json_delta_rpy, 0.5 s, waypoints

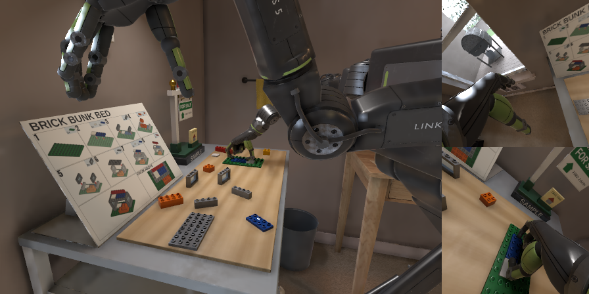R 341 -506 21, 2 1 -100, 90 -43 1, 33, tips 14 14 109, 16 79 111, 6 45 63, -10 43 57, -22 42 52. L 581 134 337, 0 0 -100, -100 0 0, 96, tips 15 12 123, 21 -106 124, 4 -106 125, -13 -107 122, -28 -104 102. Base. Camera 510 443 348, -9 -96 -27, -100 9 0

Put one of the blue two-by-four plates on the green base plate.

{"right": {"position": {"x": 0.0, "y": -1.8, "z": 3.5}, "rotation": {"roll": 0.0, "pitch": 0.1, "yaw": 0.0}, "grip": 0.32, "thumb": {"thumb_x": 0.0, "thumb_y": -0.9, "thumb_z": 1.3}, "index": {"index_x": 0.0, "index_y": 0.0, "index_z": 1.1}, "middle": {"middle_x": 0.0, "middle_y": 0.0, "middle_z": -0.1}, "ring": {"ring_x": -0.1, "ring_y": -0.5, "ring_z": 0.4}, "little": {"little_x": 0.0, "little_y": 0.0, "little_z": 0.8}}, "left": {"position": {"x": 0.7, "y": 0.2, "z": -0.3}}}
